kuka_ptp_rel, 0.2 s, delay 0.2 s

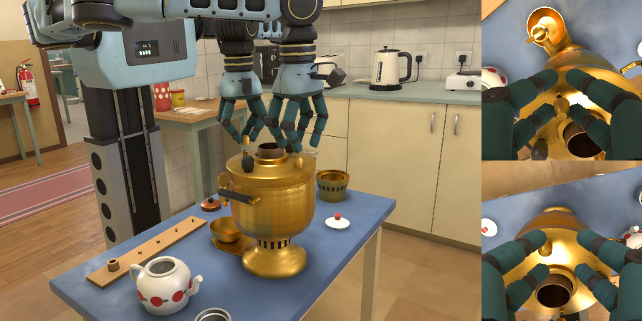R joints 96 13 -102 60 -80 84 -34, 580 -80 292, 0 0 -100, -18 -98 0, 26, tips 19 -21 131, 19 21 131, -19 20 131, -19 -20 131. L joints 83 10 -87 92 -97 92 141, 419 -41 272, 0 0 -100, 51 86 -1, 6, tips 19 11 131, 19 -11 131, -19 -14 130, -19 14 130. Torso joints 731. Base. Camera 910 -620 476, -62 72 -33, 77 64 -6

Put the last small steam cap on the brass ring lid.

R: GRIP(25.4)
L: PTP_REL {A1 -0.32, A2 -0.11, A3 -0.31, A4 0.03, A5 -0.33, A6 -0.34, A7 0.17}
